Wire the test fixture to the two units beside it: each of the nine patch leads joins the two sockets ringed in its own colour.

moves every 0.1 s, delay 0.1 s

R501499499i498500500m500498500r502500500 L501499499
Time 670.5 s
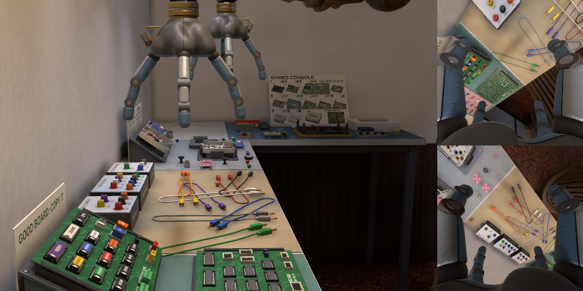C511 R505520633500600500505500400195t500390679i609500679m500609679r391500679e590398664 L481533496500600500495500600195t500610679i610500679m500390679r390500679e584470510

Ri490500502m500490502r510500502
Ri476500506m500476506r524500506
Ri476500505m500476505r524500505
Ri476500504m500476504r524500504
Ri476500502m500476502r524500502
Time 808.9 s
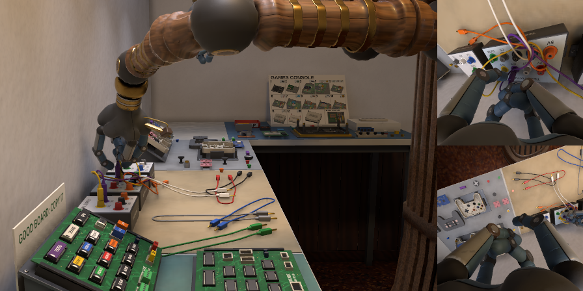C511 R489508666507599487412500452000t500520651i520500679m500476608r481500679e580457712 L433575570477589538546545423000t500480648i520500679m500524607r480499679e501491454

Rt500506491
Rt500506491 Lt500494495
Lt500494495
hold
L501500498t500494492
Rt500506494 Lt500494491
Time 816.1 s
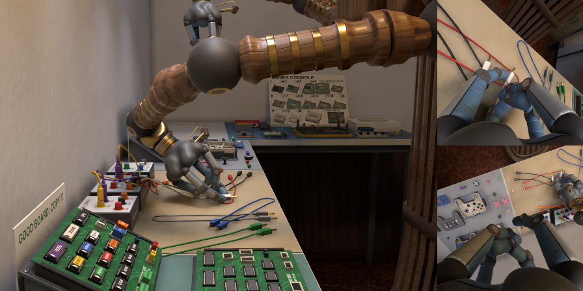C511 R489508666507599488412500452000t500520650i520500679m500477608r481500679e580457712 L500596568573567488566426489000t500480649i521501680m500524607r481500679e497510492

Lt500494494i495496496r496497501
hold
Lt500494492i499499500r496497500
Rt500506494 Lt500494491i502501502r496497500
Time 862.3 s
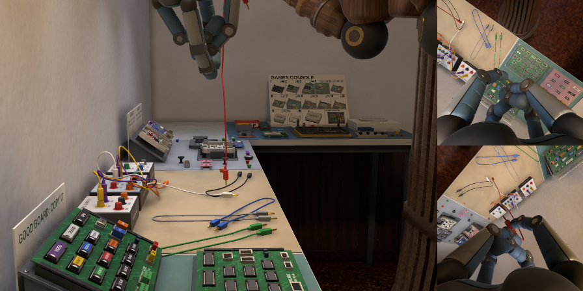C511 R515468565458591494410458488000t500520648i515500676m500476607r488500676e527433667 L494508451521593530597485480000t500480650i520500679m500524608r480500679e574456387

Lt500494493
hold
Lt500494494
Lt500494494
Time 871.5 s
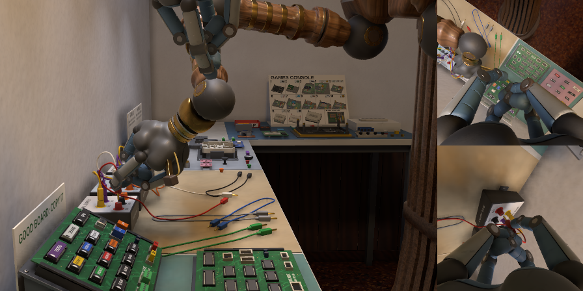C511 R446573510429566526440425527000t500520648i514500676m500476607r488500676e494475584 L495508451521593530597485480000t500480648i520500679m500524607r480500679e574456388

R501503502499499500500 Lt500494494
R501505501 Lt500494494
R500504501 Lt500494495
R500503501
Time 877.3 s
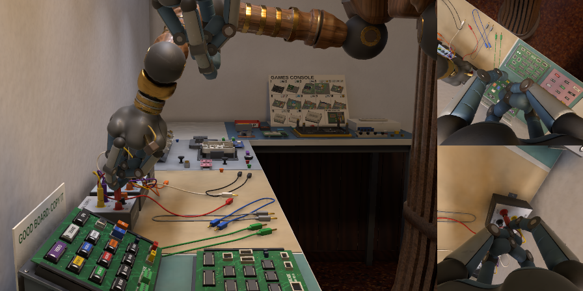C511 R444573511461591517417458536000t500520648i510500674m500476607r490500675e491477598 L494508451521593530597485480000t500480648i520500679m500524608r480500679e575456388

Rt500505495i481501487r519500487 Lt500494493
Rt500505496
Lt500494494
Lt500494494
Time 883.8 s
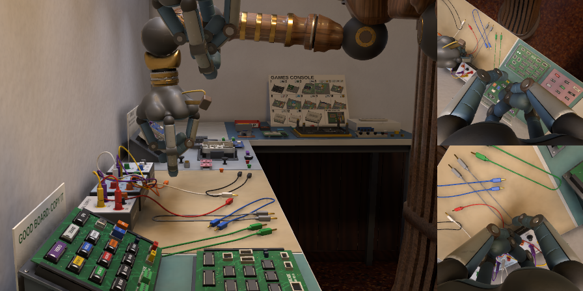C511 R474567522511599502402511482000t500520650i520500679m500476607r480500679e491484622 L494508451521593530597485480000t500480649i520500679m500524607r480500679e575456388

R514506516503485491500
R514506516504484491500
R514506516504484491500 Lt500494491
R515507516505484491500
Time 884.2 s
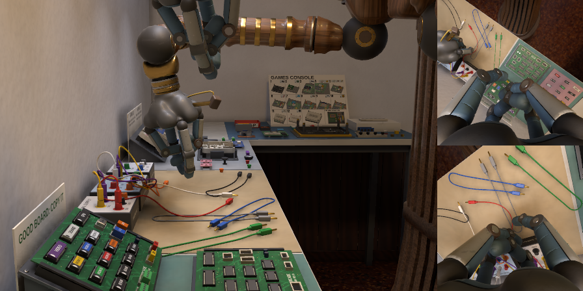C511 R481569529523597510412525460000t500520648i520500679m500476607r480500679e491489623 L494508451521593530597485480000t500480650i520500679m500524608r480500679e575456388

R515508516506484492500t500506494e498507487 Lt500494491
R515508516506484492500t500506495e499504487
R516509515506484492500 Lt500494494
R516510515507484493500t500506494
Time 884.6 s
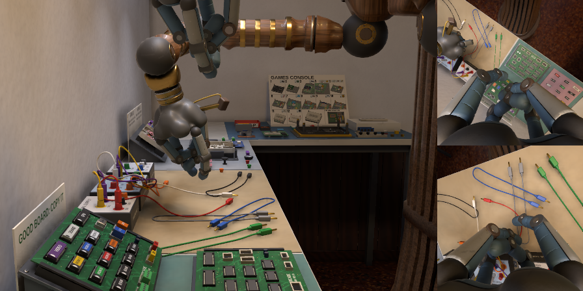C511 R487574536531592524428540443000t500520650i520500679m500476607r480500679e490491619 L495509451521593530597485480000t500480648i520500679m500524607r480500679e575457388

R515508515507485494500e499500485 Lt500494495
R516510515507485494500t500506491e499492481
R516511515508484494500e499489476 Lt500494494
R516513515508484495500e500486473
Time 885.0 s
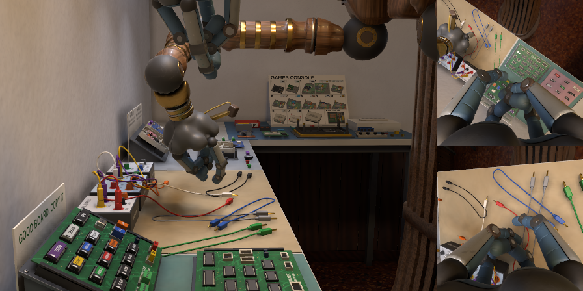C511 R494578543532585542448552433000t500520649i520500679m500476607r480500679e490488612 L494508451521593530597485480000t500480651i520500679m500524608r480500679e575455387

R516516515508485495500e501493476 Lt500494491
R516517514508485496500
R512517511507488497500t500506494
R509519508505492498500t500506495 Lt500494493
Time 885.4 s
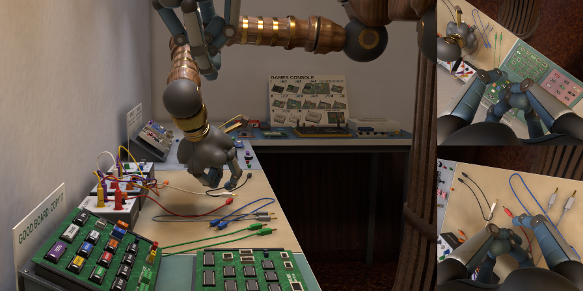C511 R500584549527578557467563430000t500520648i520500679m500476607r480500679e490487605 L495509451521593530597485480000t500480648i520500679m500524608r480500679e575457388

R506515505502496499500
R502506502t500506495 Lt500494494
R501501502500500500500t500506494 Lt500494494
Rt500506491 Lt500494495
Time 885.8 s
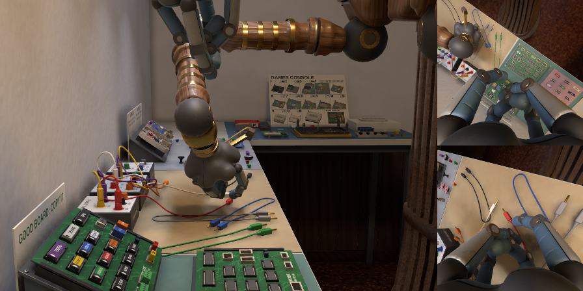C511 R502590551524575562473567430000t500520650i520500679m500476607r480500679e490492602 L494508451521593530597485480000t500480649i520500679m500524607r480500679e574457388

R501500501
hold
Lt500494491
hold
Rt500506494 Lt500494491
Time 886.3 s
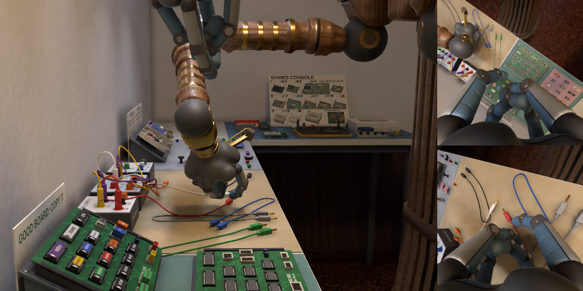C511 R502590552524574562473567431000t500520648i520500679m500476607r480500679e490492602 L494508451521593530597485480000t500480648i520500679m500524607r480500679e575457388

R501500501t500506495
hold
Rt500506494 Lt500494494
Lt500494495
Rt500506491 Lt500494495
R502501505501500500500e500500497
R505503513505501499500e501492492
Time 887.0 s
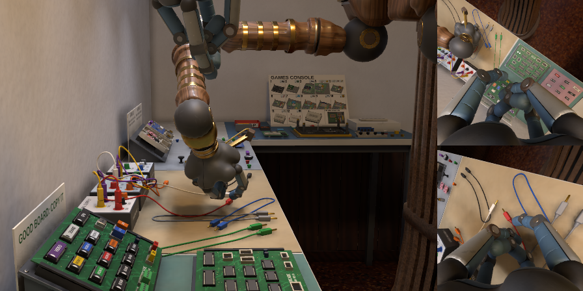C511 R502590552524574562473567431000t500520649i520500679m500476607r480500679e490492602 L494508451521593530597485480000t500480650i520500679m500524608r480500679e575456388

R507506518507503498500e501493492 Lt500494491
R506508518506503498500e500505498
R503509513504502498500t500506494e500508498
R503510507t500506495e500509497 Lt500494493
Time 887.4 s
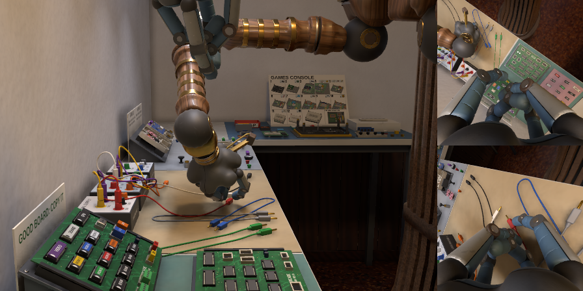C511 R504592558528568567473573437000t500520648i520500679m500476607r480500679e490490600 L494508451521593530597485480000t500480648i520500679m500524608r480500679e575457388

R502505502
R501503501t500506495 Lt500494494
R501503501t500506494 Lt500494494
Rt500506491 Lt500494495
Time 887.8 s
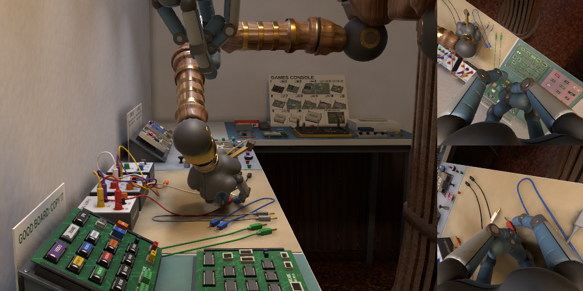C511 R505596560529567568473574439000t500520650i520500679m500476607r480500679e490493600 L495508451521593530597485480000t500480649i520500679m500524607r480500679e575457388

hold
Ri500502500
R501500501 Lt500494491
Rr501502500
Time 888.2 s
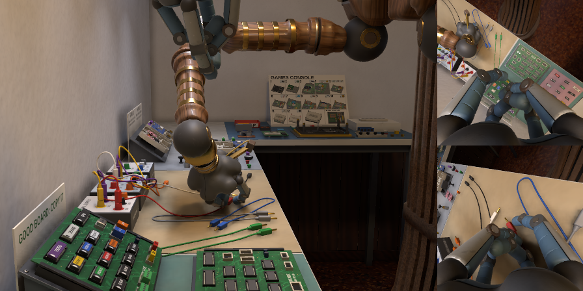C511 R505596560529567568473574439000t500520648i520499679m500476607r480500679e490493600 L495508451521593530597485480000t500480650i520500679m500524608r480500679e574457388

Rt500506495i484501493r516501494 Lt500494491
Ri480501489r519501489
Rt500506495 Lt500494494
hold
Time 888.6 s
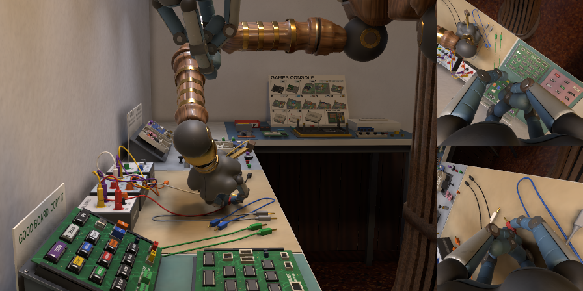C511 R505596560529567568473574439000t500520650i513500677m500476607r487500677e490493600 L494508451521593530597485480000t500480648i520500679m500524607r480500679e574457388

Lt500494495
Rt500506491
Ri488500492 Lt500494494
hold
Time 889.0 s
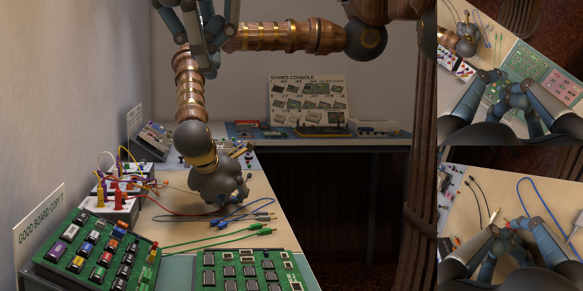C511 R505596560529567568473574439000t500520649i513501676m500476607r487501676e490493600 L494508451521593530597485480000t500480650i520500679m500524608r480500679e575457388

Lt500494491
hold
hold
R500490500499502501500 Lt500494493
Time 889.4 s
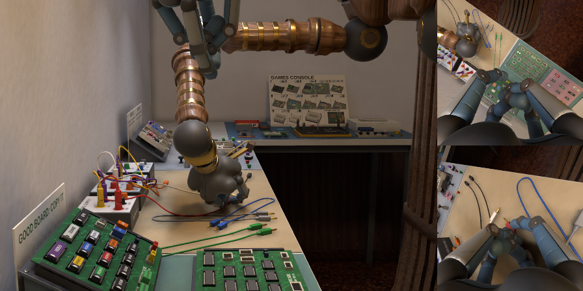C511 R505596560529567568473574439000t500520648i513500676m500476607r487501676e490493600 L494508451521593530597485480000t500480648i520500679m500524607r480500679e575457388

R498480499497504501500
R496472499495508502500 Lt500494494
R493468499493511504500e501475524 Lt500494494
R491468499491513505500e502474527 Lt500494495
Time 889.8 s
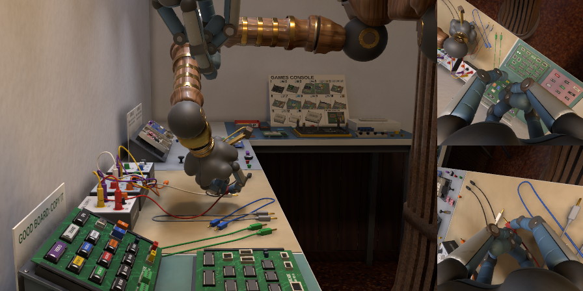C511 R503585558533573560463568437000t500520648i513500676m500476607r487501676e490485608 L494509451521593530597485480000t500480650i520500679m500524607r480500679e575457388

R491470499491515506500e503479529
R490474499491515506500e504482529
R490477499491515506500e506481530 Lt500494491
R490478499492515507500
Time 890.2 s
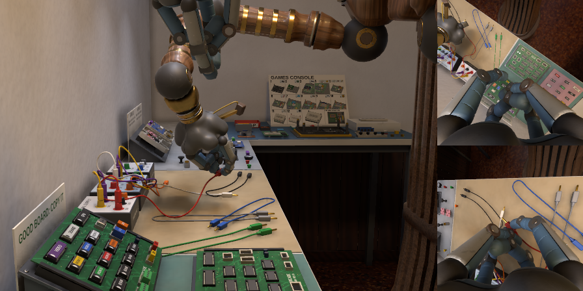C511 R499575557537582543446557438000t500520648i513500676m500476607r487501676e491477619 L495508451521593530597485480000t500480650i520500679m500524608r480500679e575457388

R490480499492514508500 Lt500494491
R490482499492514509500
R490483499493515509500 Lt500494494
R490484499493515509500
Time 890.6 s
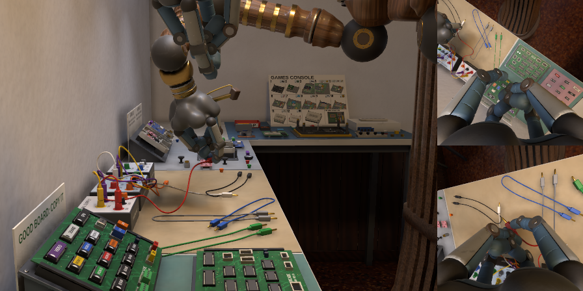C511 R493566555532592523424540449000t500520649i513500676m500475607r487501676e496466634 L495508451521593530597485480000t500480648i520500679m500524607r480500679e575457388

R490485499493514509500e510484520 Lt500494495
R489486499494514510500
R489487498495514511500e507496519 Lt500494494
R489489498495514511500e505504520
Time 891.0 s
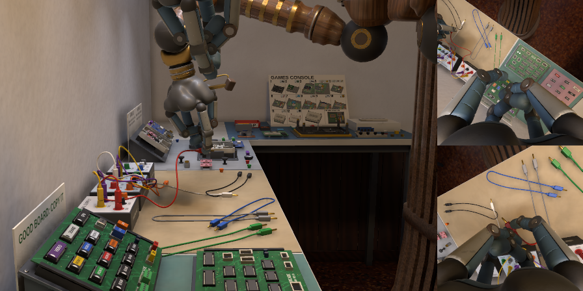C511 R488561554523597511411525462000t500520648i513500676m500476607r487501676e500460641 L495508451521593530597485480000t500480651i520500679m500524608r480500679e575457388

R488490499496514511500e505501516 Lt500494491
R488491498496513512500e504504513
R488492497497513512500e503504510
R488493497498514512500e503496504 Lt500494493
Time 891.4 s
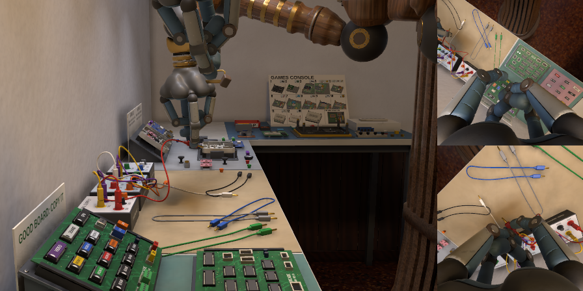C511 R482557552506600502402507481000t500520648i513500676m500476607r487501676e503461649 L494509451521593530597485480000t500480648i520500679m500524607r480500679e575457388

R488493497498514512500e501499502
R488494497499513512500e498506501 Lt500494494
R487495497500513513500e497503496 Lt500494494
R486496497501514513500e495506494 Lt500494495
